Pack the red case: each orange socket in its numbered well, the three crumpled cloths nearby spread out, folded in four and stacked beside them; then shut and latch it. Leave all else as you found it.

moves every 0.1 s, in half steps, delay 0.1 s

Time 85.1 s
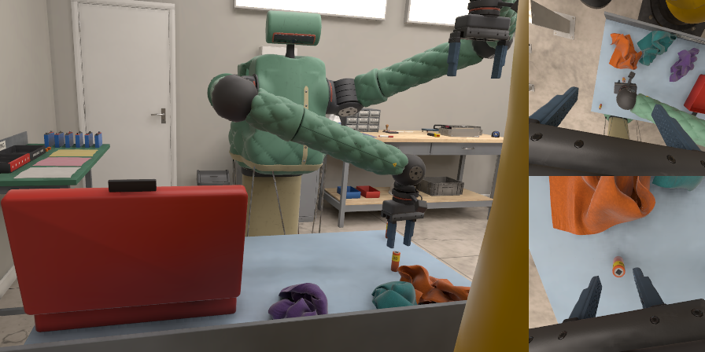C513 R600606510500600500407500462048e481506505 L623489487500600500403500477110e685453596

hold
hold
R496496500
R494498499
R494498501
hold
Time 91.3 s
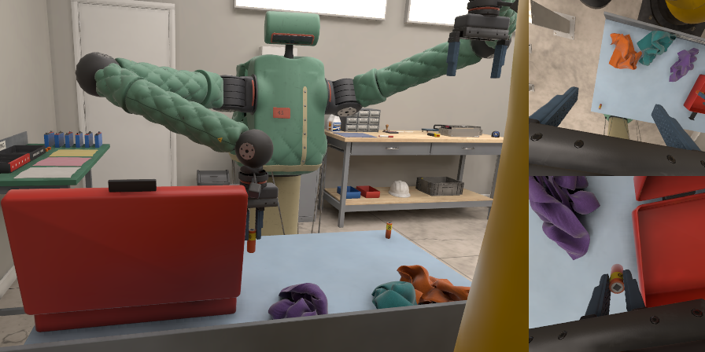C513 R488589470500600501404500472020e385495530 L622489487500600500403500477110e685454596

R399496465e461510529
R400498467e463510529
R399496465500502500500e465508529
R398496467500504500500e470512525
R398496467e474510524
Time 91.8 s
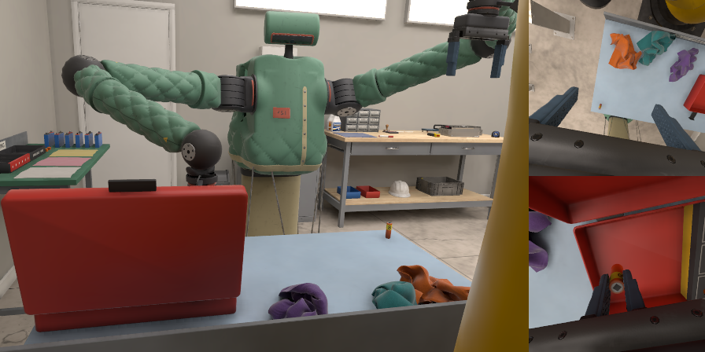C513 R463589461501600501403501474020e371497542 L622489487500600500403500477110e685454596

R400496467e480508518
R399498465498502502500e482514517
R399494465498504502500e485512515
R398498467e489512511
R399496465500502500500e493506507
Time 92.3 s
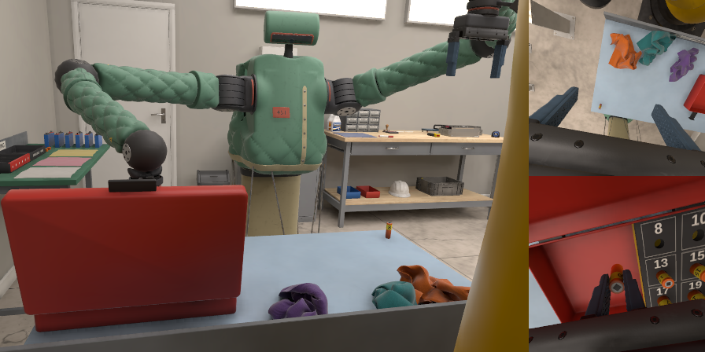C513 R435589451500600500403500476020e362499550 L622489487500600500403500477110e685454596

R400496467500502500500e495506506
R400496467e500510498
R406502468500502502500e505508494
R416512473
R432526478498502502500
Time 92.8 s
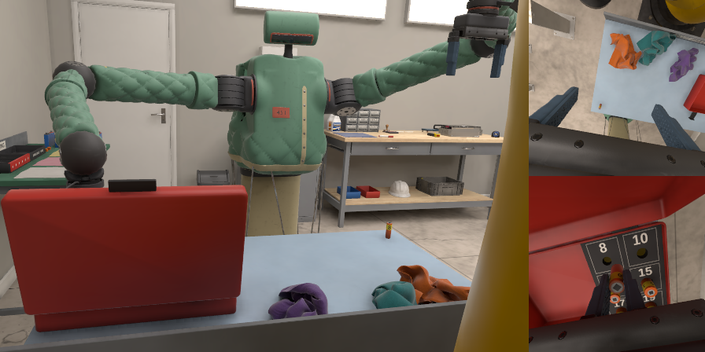C513 R409591441500600501403501478020e359501554 L622489487500600500403500477110e685454596

R445532483
R465528489
R480516496
R494504499
hold
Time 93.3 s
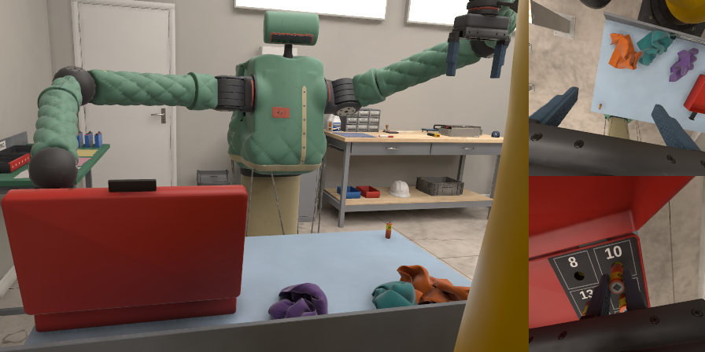C513 R399598438500600500402500478020e359504554 L622489487500600500403500477110e686454596

hold
hold
R500496504
hold
hold
R504494502
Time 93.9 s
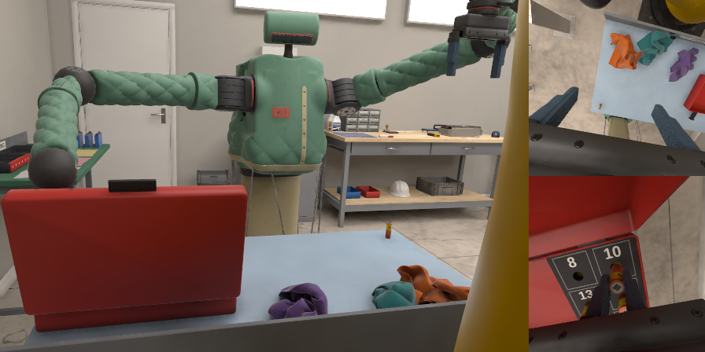C513 R399598438500600500402500478020e359504554 L622489487500600500403500477110e685454596

hold
hold
hold
R502496504
R501500506
R501504506
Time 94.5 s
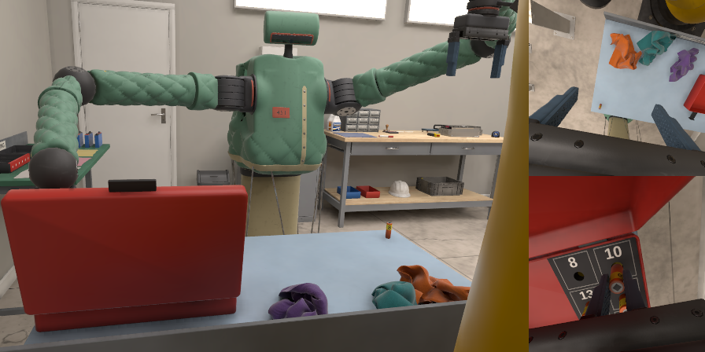C513 R400598438500600500402500478020e359504554 L622489487500600500403500477110e685454596

R499508508
R501510508500502500500
R501514506
R502516504e520504476
R502516504
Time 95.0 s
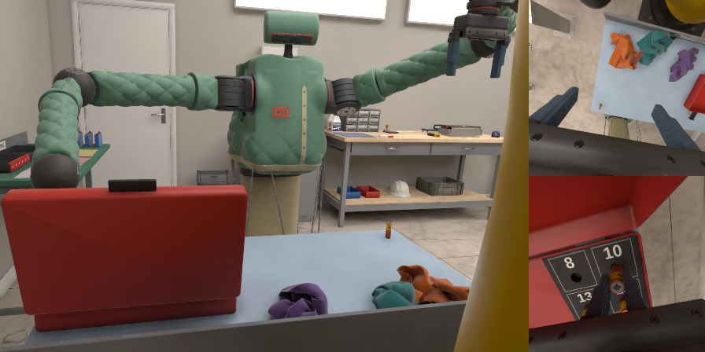C513 R400603439500600500402500479020e360505553 L622489487500600500403500477110e685454596

R502512502
R502510502
R502506504
R502502504
hold
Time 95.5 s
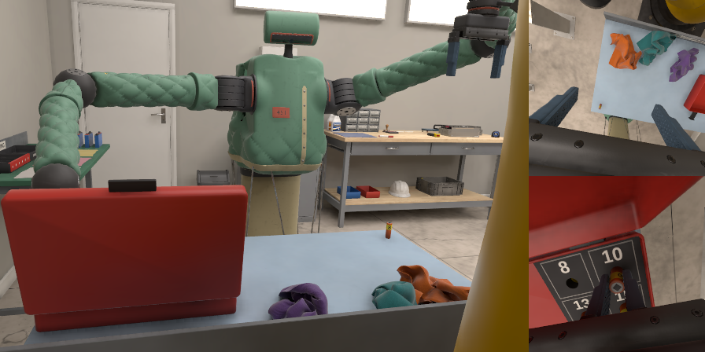C513 R400607440500600500402500479020e360506553 L622489487500600500403500477110e685454596

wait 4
R502494502
hold
hold
hold
R502496502500500500524
hold
hold
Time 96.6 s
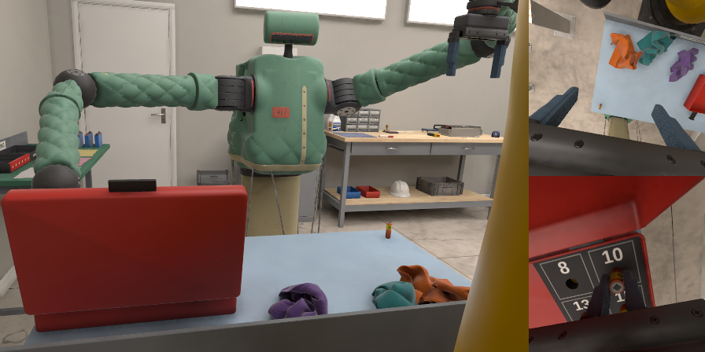C513 R400607439500600500402500479024e360506552 L622489487500600500403500477110e685454596

hold
hold
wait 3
R502486504
R504474504
R506458505
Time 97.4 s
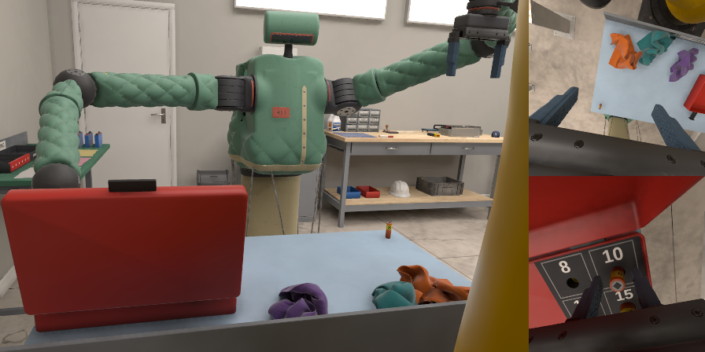C513 R400605439500600500402500479044e360505553 L622489487500600500403500477110e685454596

R511448509500498500500
R526448518
R546458530500496500500e504486496
R567472542500494500500e507488493
R580486551500494500500e507494493
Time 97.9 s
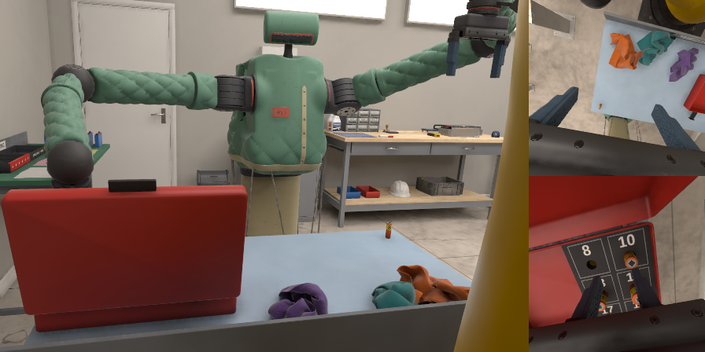C513 R410594445500600500403500476044e357502556 L622489487500600500403500477110e686454596

R585496556500492500500e509500489
R587496556500492500500e514498483
R587496558500492500500e516500479
R589496558500492498500e516500479
R591496558500492498500e523498472
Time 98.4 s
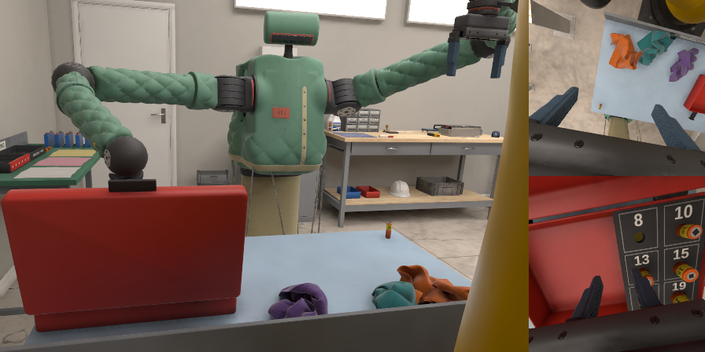C513 R436594462500600499405500468044e357501556 L622489487500600500403500477110e685453596

R591498558502492500500e527498466
R591496558502492500500e529500464
R591496560500492500500e529498464
R587498558500494500500e533498463
R591496558500494498500e536496459
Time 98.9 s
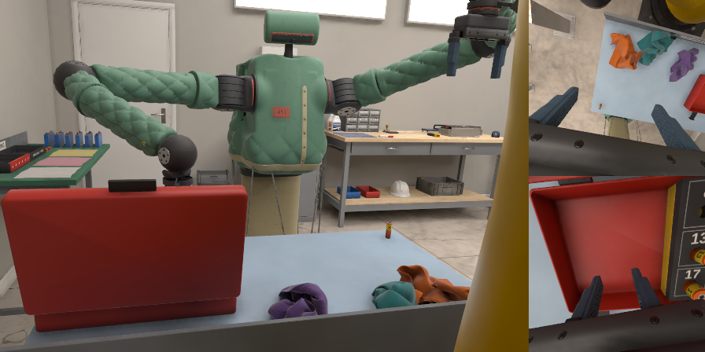C513 R458594475500600499407499462044e362500550 L622489487500600500403500477110e685454596

R589496558500492498500e542498456
R589496556500492500500
R589500560502492500500
R589496558502492500500e553496448
R591496558500492500500e557496447
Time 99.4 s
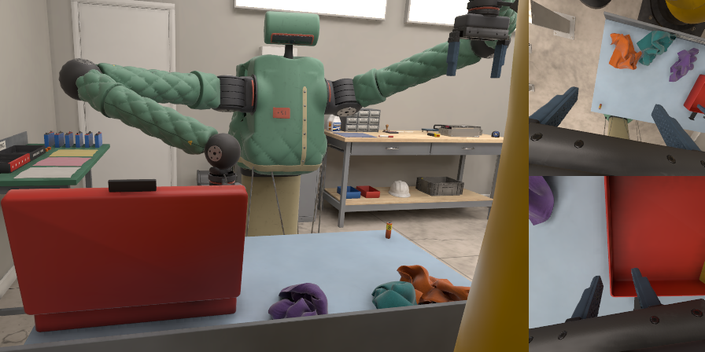C513 R482594491500600500410500456044e372498540 L622489487500600500403500477110e685454596

R591496558500492500500e563498445
R591498560500492498500e567498446
R584496554500494498500
R553496535500496500500
R517498516
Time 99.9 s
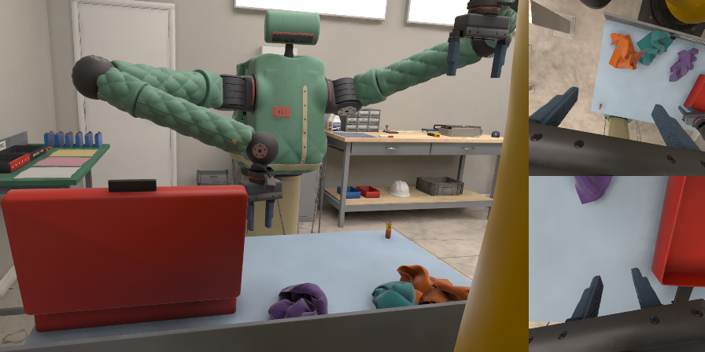C513 R504594504500600500413500451044e386497529 L623490487500600500403500477110e685453596

hold
R496498502
hold
hold
R500498500
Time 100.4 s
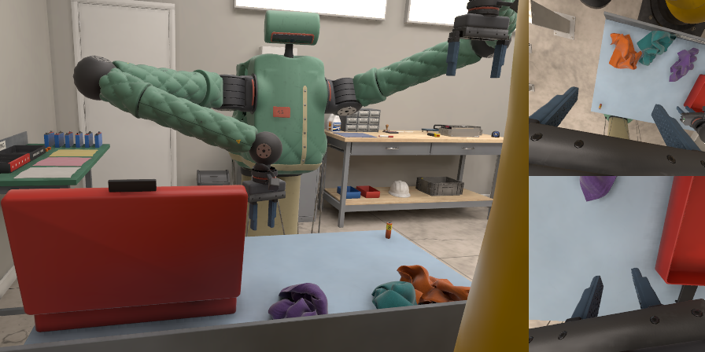C513 R503594504500600500413500450044e386497529 L622489487500600500403500477110e685453596

R500500500
hold
hold
hold
R536496525500496500500
R574496549500494500500e570500454
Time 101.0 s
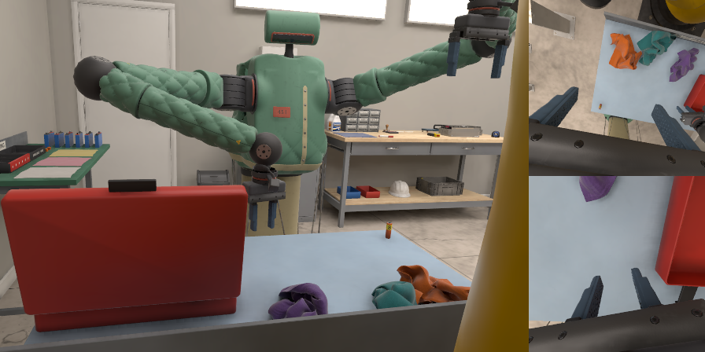C513 R504594504500600500413500450044e388498527 L622489487500600500403500477110e685453596

R593498560500492500500e589500446
R593498558500492500500e593502448
R591496558500492500500
R589496558500492500500
R585498560500494500500
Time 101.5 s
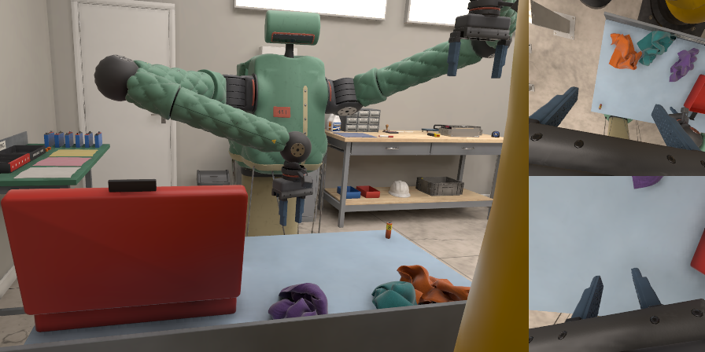C513 R528594519500600500417500444044e412497515 L623490487500600500403500477110e685453596

R587498560500494498500e604508463
R587498556500492498500
R587498558500492498500
R587498560500492500500e609516475
R585498558500492500500e606508479
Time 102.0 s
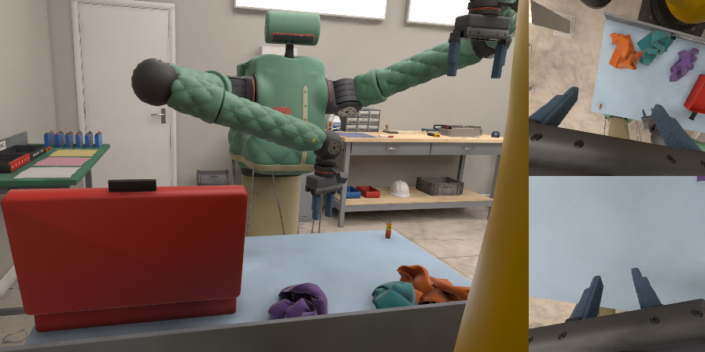C513 R553594535500600500421500438044e440499506 L623489487500600500403500477110e685454596

R585496556500492498500e604512485
R585496558500492498500e607518491
R585500558500492500500e605520493
R587496558500492498500e606516499
R585496556500494498500e606516505
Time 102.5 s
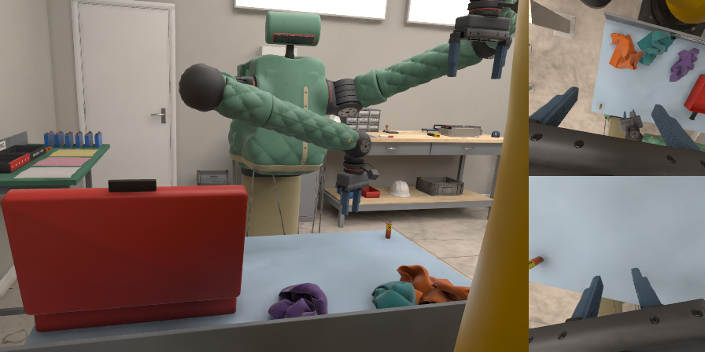C513 R577594550500600500426500433044e470500504 L623489487500600500403500477110e685453596

R585500560500494500500e608522509
R587496558500492500500e607516513
R583500558500492498500e599518517
R578510551500494498500
R566524544500496498500
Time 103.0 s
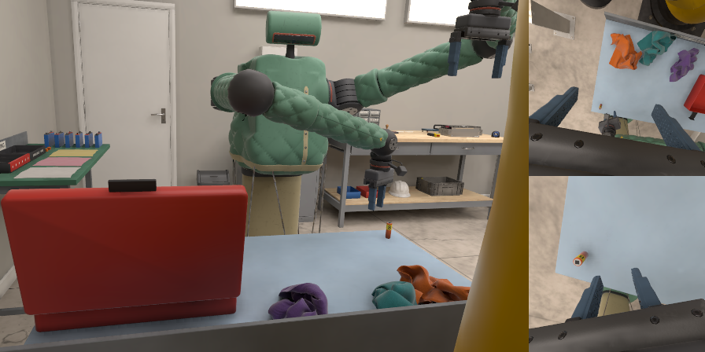C513 R601595565500600500431500428044e498504508 L623489487500600500403500477110e685453596

R553534537500496498500
R540542530
R525536518
R513522511
R503508506
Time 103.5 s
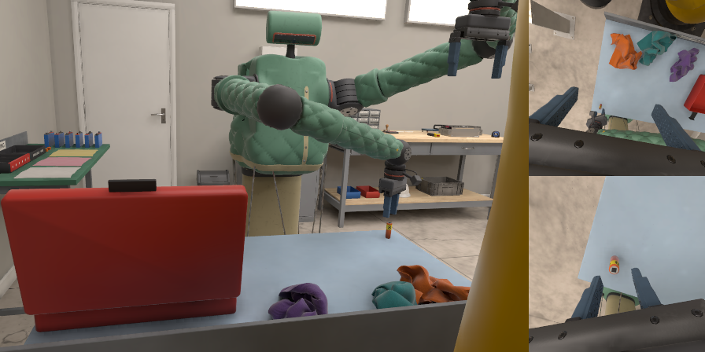C513 R613605573500600500432500426044e510512512 L623490487500600500403500477110e685453596

hold
hold
hold
hold
R498502502
R498510500
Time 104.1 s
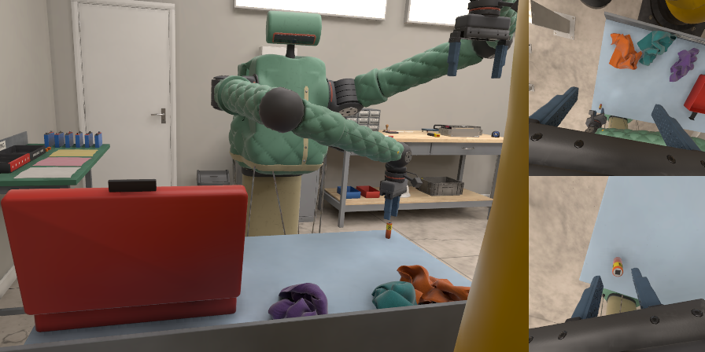C513 R614606573500600500432500426044e511513512 L623489487500600500403500477110e685453596

R498520500e506510503
R498528500498500500500e506516503
R498530502
R496528502
R496522502
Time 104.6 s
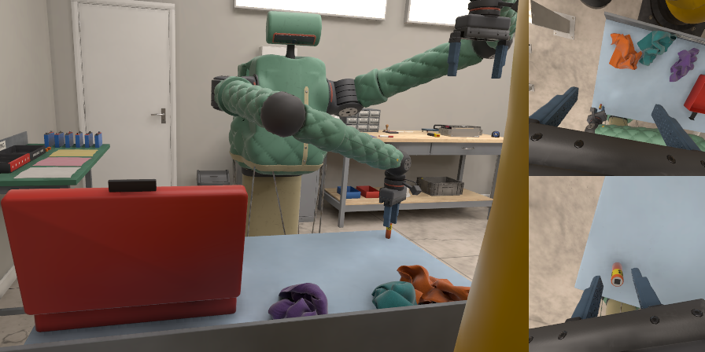C513 R614615573500600500432500426044e512516512 L623489487500600500403500477110e685453596

R498514502
R498504502
hold
hold
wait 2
R498496502500502500460
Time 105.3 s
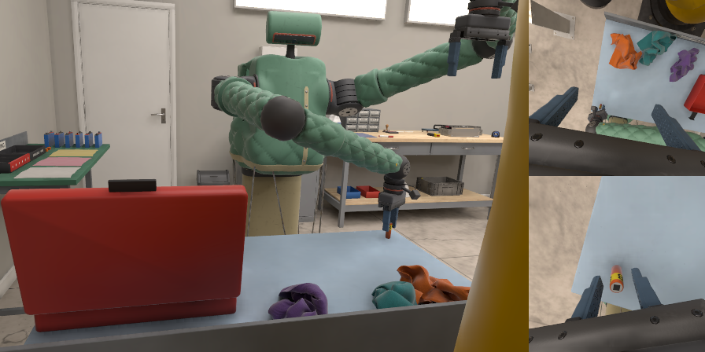C513 R613616573500600499432500426044e512518512 L623489487500600500403500477110e685453596

R498496502500502500460
R498498502500500500463
hold
hold
hold
R498486500
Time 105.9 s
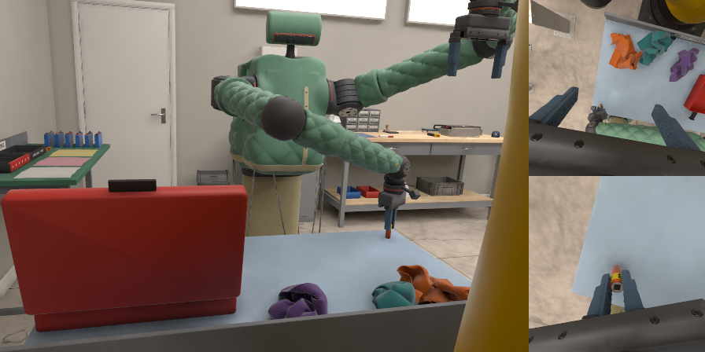C513 R613616573500600500432500427016e512518512 L623489487500600500403500477110e685453596

R496470500
R494446499
R490426497e485462493
R483420492e477454490
R471426483500504500500e461460487
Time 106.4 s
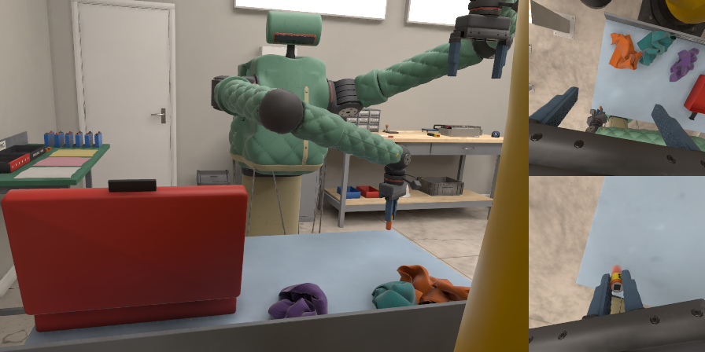C513 R612603572500600499432500427016e508508511 L623489487500600500403500477110e685453596

R450444472502508500500e441474483
R432458456502512500500e422474479
R416472447500514500500e404482478
R409478444500516500500
R409484444500514502500
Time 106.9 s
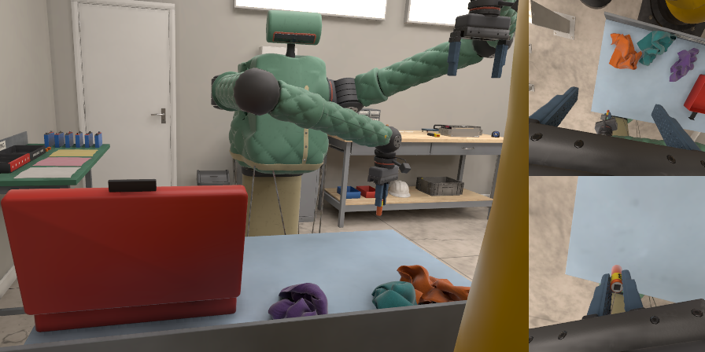C513 R596592561501600500425500434016e485501505 L623490487500600500403500477110e685453596

R411482444500514502500
R411488444500512502500e396492495
R409494442500510500500e394492501
R409496442500508500500
R407496442500508500500
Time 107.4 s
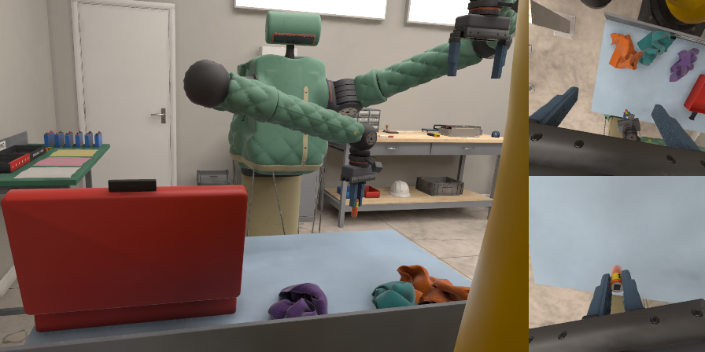C513 R571589545500600500418500443016e455498504 L623490487500600500403500477110e685454596

R407496442500508500500e392498513
R409498442498506502500
R409498444498506502500
R411498444500508500500
R409496442500508500500e401502531
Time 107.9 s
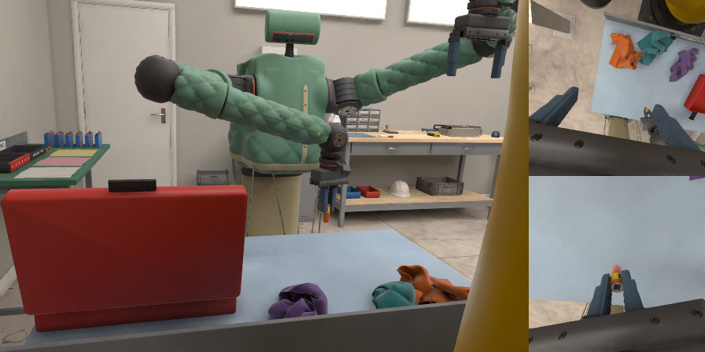C513 R546589528500600500414500448016e425497510 L623490487500600500403500477110e685453596

R407498440500506500500e409498534
R407498442500506502500e415502535
R409496442500508502500e416504537
R407498444500508500500e418508541
R409496442500508500500e428506540
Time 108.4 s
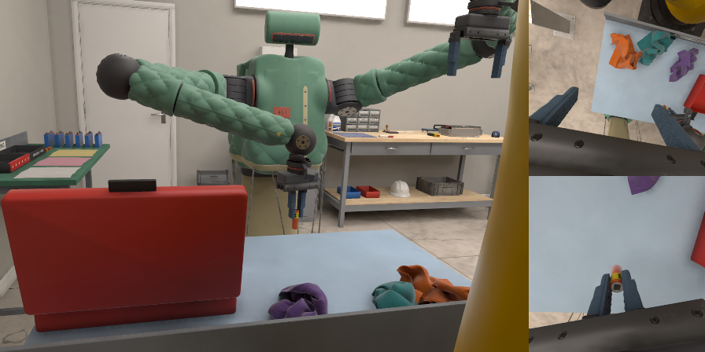C513 R522589512500600500411500454016e399496521 L623490487500600500403500477110e685454596

R407496440498508500500e434506540
R411498444498506502500e443508537
R409498444500506502500e447506537
R411498442500508500500
R411496442500508500500
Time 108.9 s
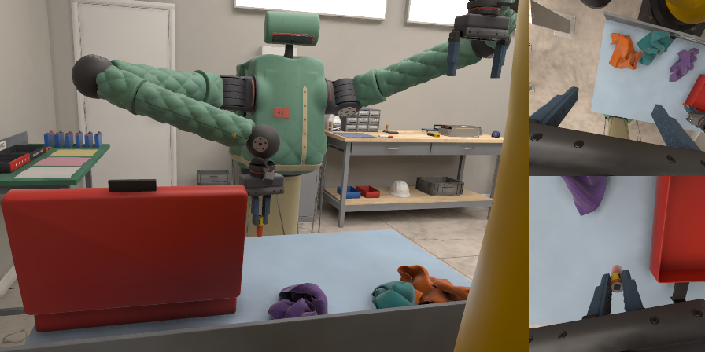C513 R496589495500600500408500460016e379497534 L622489487500600500403500477110e685454596

R411496442500506500500e463508531
R411496442498506502500e469504527
R411496442498508502500e472506526
R411496442500508500500e472510526
R413496444500508500500e480508518
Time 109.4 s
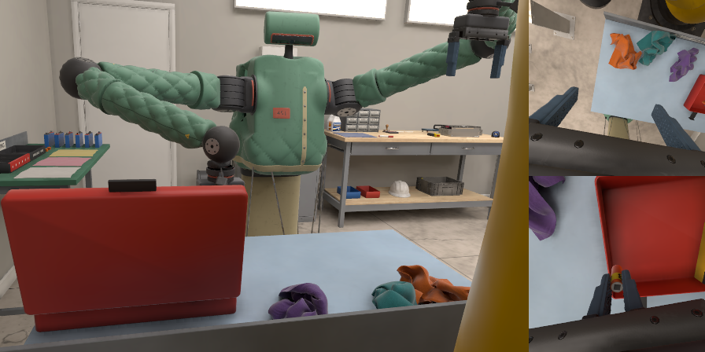C513 R472589479500600500406500467016e367499545 L622489487500600500403500477110e685454596

R409498442498508502500e484504517
R411496442498506502500
R413494444500506500500
R415494442500508500500
R409496442500508502500e502504496
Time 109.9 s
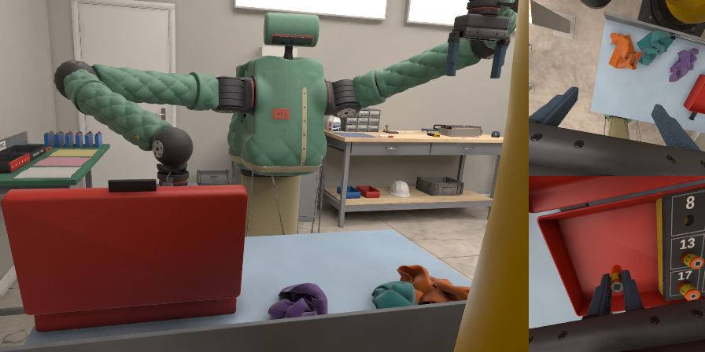C513 R447589462501600500404501473016e361501552 L622489487500600500403500477110e685454596

R414498446498506502500e507502491
R418504447498506502500e509504489
R428516454e514512483
R441524463500504500500e516512481
R454532472
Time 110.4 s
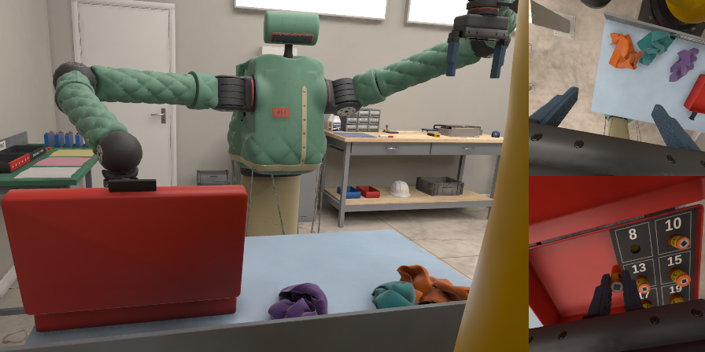C513 R424592447500600500402500478016e361502552 L622489487500600500403500477110e685454596

R470528481
R485514491
R494504497
hold
hold
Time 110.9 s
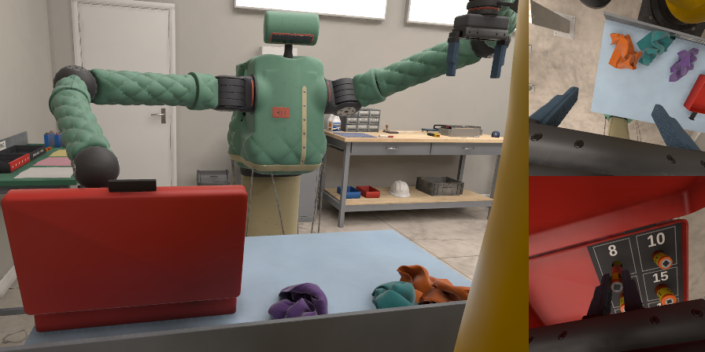C513 R418598443500600500402500479016e361504551 L622489487500600500403500477110e685454596

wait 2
R502496502
R504494502
hold
R504494504
hold
